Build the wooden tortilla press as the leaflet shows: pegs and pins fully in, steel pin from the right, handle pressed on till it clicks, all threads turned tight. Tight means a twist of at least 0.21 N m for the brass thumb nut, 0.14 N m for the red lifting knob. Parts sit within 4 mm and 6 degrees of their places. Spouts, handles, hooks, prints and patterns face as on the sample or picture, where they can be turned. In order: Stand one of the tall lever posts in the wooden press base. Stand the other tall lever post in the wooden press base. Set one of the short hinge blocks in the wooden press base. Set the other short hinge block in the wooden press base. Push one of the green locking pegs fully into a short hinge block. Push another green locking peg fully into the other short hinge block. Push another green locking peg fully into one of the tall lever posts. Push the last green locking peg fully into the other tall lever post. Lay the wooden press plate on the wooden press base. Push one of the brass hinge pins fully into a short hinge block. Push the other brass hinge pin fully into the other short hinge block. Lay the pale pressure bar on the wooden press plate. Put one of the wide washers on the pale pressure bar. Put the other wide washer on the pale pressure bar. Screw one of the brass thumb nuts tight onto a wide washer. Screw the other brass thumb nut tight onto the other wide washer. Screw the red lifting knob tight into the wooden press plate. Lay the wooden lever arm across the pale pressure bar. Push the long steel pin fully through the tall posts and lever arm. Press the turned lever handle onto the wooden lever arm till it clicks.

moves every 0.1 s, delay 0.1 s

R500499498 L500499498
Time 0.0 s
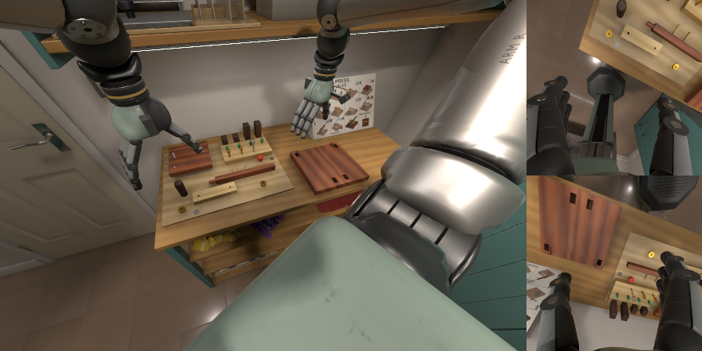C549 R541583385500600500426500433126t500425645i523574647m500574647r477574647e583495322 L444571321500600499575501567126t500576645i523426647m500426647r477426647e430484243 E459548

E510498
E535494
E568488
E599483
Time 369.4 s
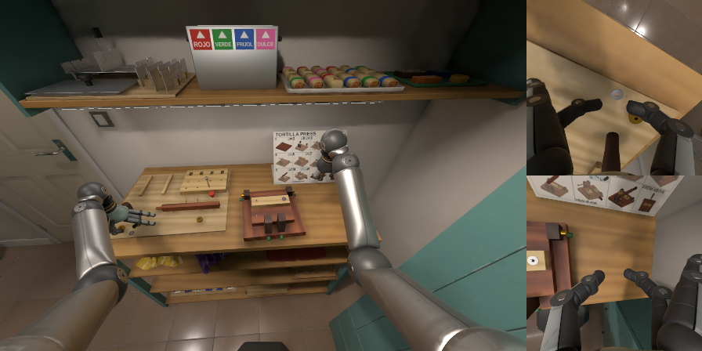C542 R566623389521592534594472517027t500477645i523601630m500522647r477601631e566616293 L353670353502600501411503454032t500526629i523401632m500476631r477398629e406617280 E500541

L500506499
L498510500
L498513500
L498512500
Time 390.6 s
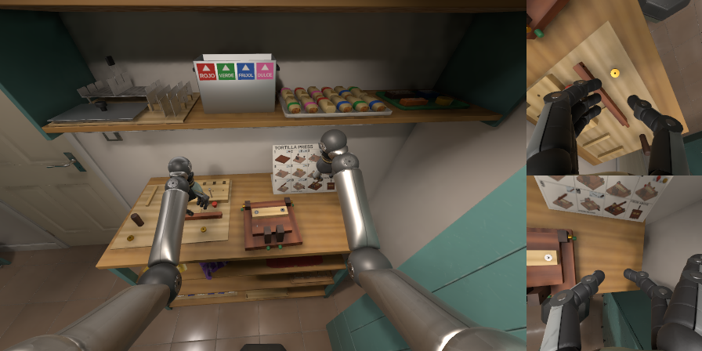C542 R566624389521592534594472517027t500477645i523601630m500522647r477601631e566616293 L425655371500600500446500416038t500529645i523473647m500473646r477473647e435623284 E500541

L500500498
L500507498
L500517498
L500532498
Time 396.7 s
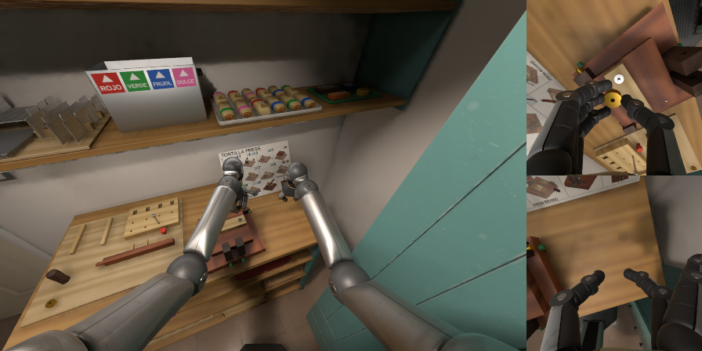C542 R532659389503595530599492514027t500477645i523601630m500522647r477601631e553623286 L470659376500600500471500404021t500518645i523488645m500479647r477489645e451619289 E500541

hold
Lm500512496
Lt500494498
Lt500493498
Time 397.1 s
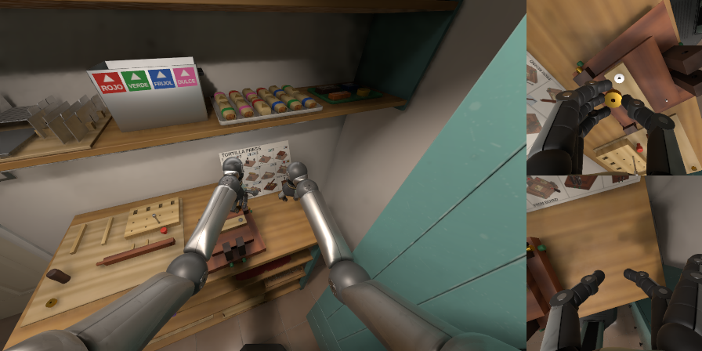C542 R532659390504595530599492514027t500477645i523601630m500522647r477601631e553622286 L470660376500600500471500404022t500519645i523488645m500480647r477489645e452618289 E500541

Lt500492498m500512496
hold
L499504499
L499512498t500493498m500510497
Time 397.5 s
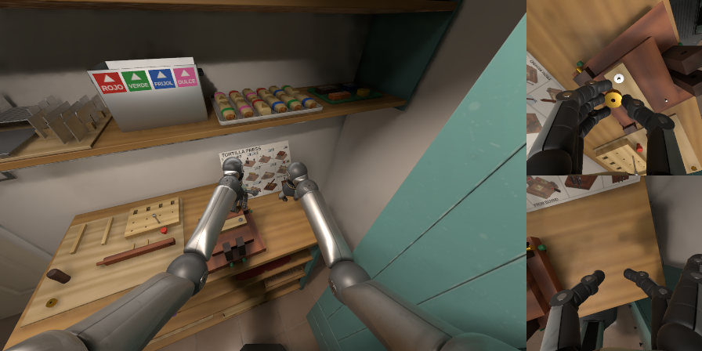C542 R532659390504595530599492514027t500477645i523601630m500522647r477601631e554622287 L470660376500600500471500404021t500519645i523488645m500480647r477489645e452619289 E500541

L499517497t500494498
L498517497t500495498i500499500m500509497r500499500
L498511498m500509498r500498501
Lt500496499m500508498
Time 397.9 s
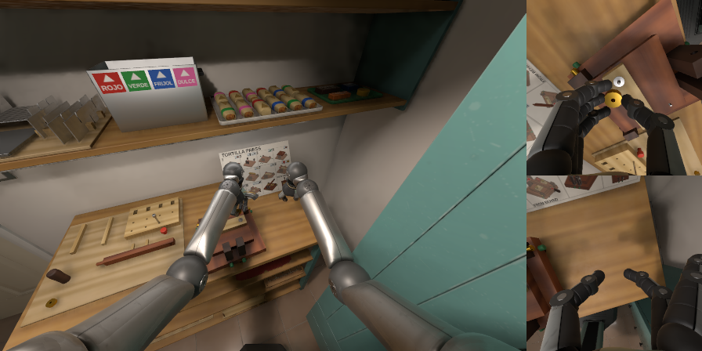C542 R532659390504595530599492514027t500477645i523601630m500522647r477601631e554622286 L470666376500600500471500404022t500519645i523488645m500480647r477488645e452620288 E500541

L500500499t500494498m500510497
Lr500501500
Lm500511497
L501500498501500499500
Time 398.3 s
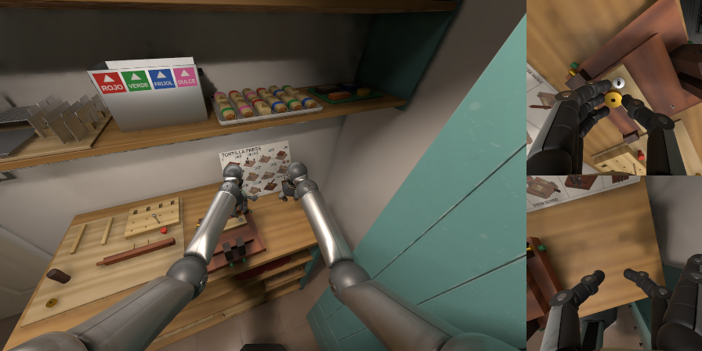C542 R532659390504595530599492514027t500477645i523601630m500522647r477601631e554622286 L470667376500600500471500404022t500519645i523487645m500480647r477487646e452620287 E500541

L501502496m500509497
L502505494501500499500t500495498r500499500
L503507492502500499500
L503507493m500508497
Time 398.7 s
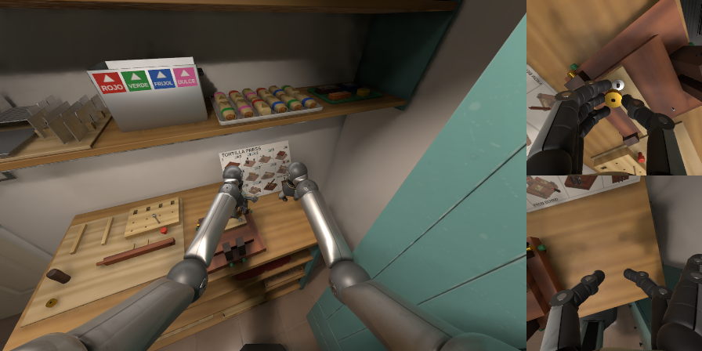C542 R532659390504595530599492514027t500477645i523601630m500522647r477601631e554622286 L470669375501600501471502404022t500519645i523487645m500480647r477488646e452621286 E500541

L502505495t500494498m500510497
L502503496501500500500t500492498i500501500m500511497r500501500
Lt500490497i500502499m500512496r500502499
hold
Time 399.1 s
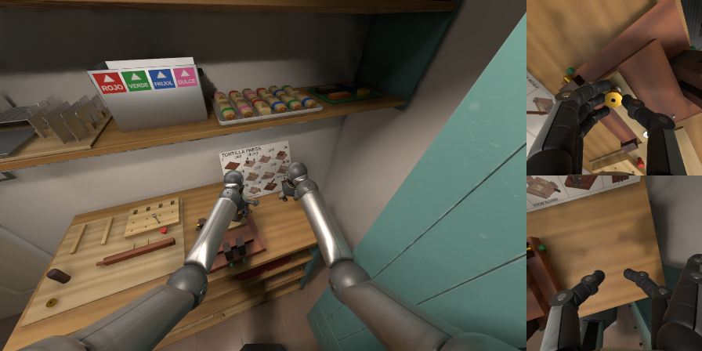C542 R532659390504595530599492514027t500477645i523601630m500522647r477601631e554622287 L472672373502600503471503404022t500519645i523487645m500480647r477487646e452624283 E500541

Lt500492498i500501500m500510497
Lt500494498i500499501r500499500
L499499499t500495499m500510497
Lt500496499m500509498
L499500499t500497499i500499501m500508498r500499501
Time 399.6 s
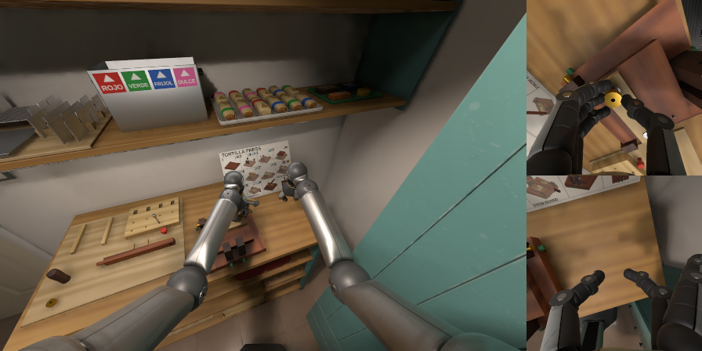C542 R532659390504595530599492514027t500477645i523601630m500522647r477601631e554622287 L471672373502600503471504404022t500519646i523488646m500480647r477488645e452624283 E500541

L499501499i500498501m500507498r500498501
L499503499t500497499i500498500
L500504499t500497499m500506498
L500505499
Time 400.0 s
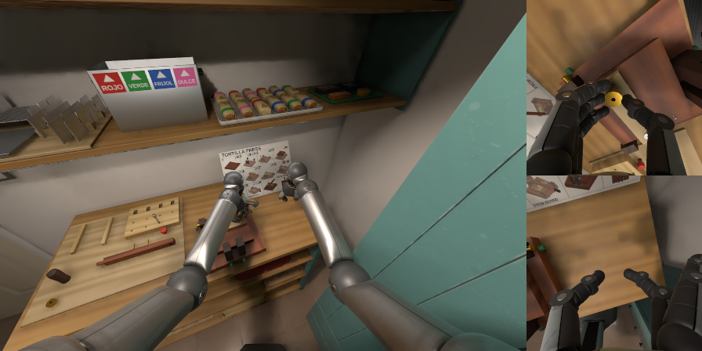C542 R532659390504595530599492514027t500477645i523601630m500522647r477601631e554622287 L471673373502600503471503404022t500520646i523486646m500480648r477486646e452624283 E500541

L499505499
L500498499t500494498i500501500m500508498r500501500
L500497499t500492498
L500498499
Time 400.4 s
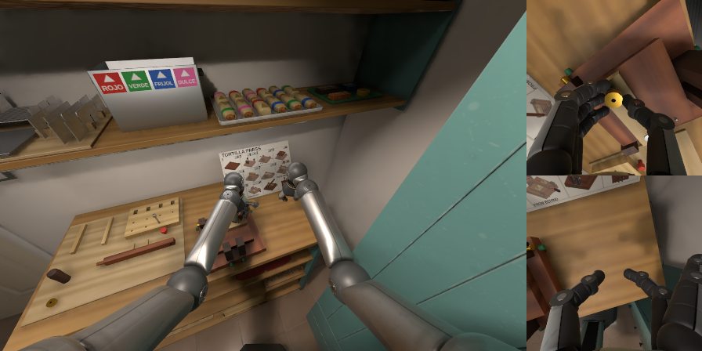C542 R532659390504595530599492514027t500477645i523601630m500522647r477601631e554622287 L471673373502600503471504404022t500520646i523486646m500480647r477487646e452624283 E500541

hold
hold
hold
Lt500492497i500501500m500510497r500501500
L500498498500502500500t500484493i500505498m500514495r500505498
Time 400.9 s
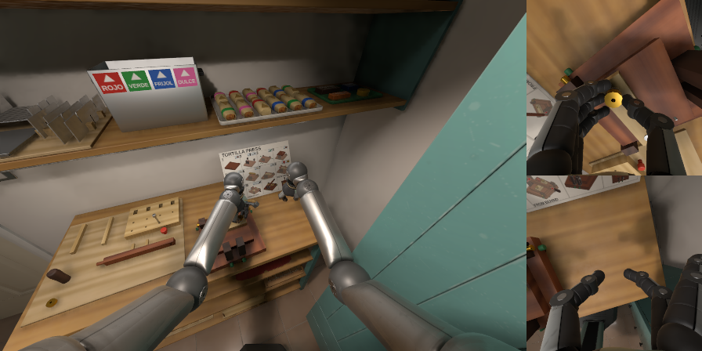C542 R532659390504595530599492514027t500477645i523601630m500522647r477601631e554622287 L471674373502600503471504404022t500519646i523486646m500480648r477487646e452624283 E500541

L500498498500511500500t500477488i500509496m500518493r500509496
L499499498501523500500t500477489
L499498499501537500500t500477489i500506497m500521492r500506497
L500498500501548501500t500477489i500504499m500524491r500504499
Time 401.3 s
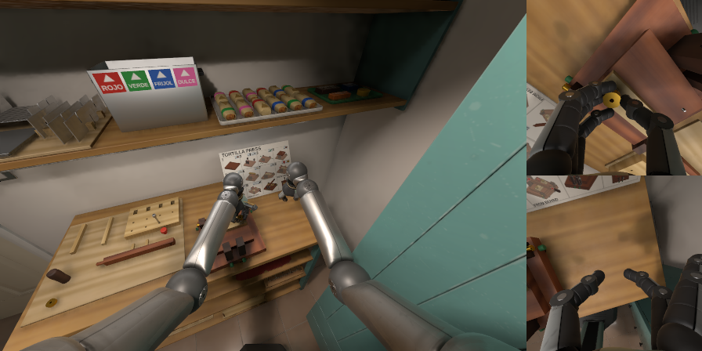C542 R532659390504595530599492514027t500477645i523601630m500522647r477601631e554622286 L471674373502600504449504414020t500516644i523494642m500478648r477495642e452624282 E500541

L500498501501553502500
L501498500500554502500t500479490
L501498500500554501500t500480490
L501498500500554501500t500482492i500499501m500522493r500499501
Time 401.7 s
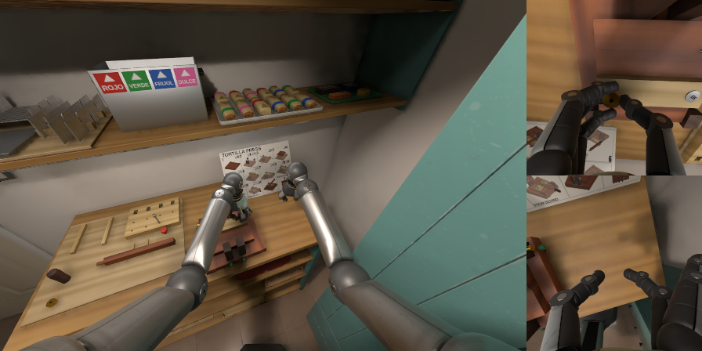C542 R532659390504595530599492514027t500477645i523601630m500522647r477601631e554622287 L471674373502600503403503475020t500515644i523497642m500478648r477498642e452624283 E500541

L501497500501555502500t500484493i500498501m500520493r500498501
L502497499501555502500t500485493i500497501m500521493r500497501
L502498499500554502500t500486494m500520493
L501498499500554501500t500486494i500498501r500497501
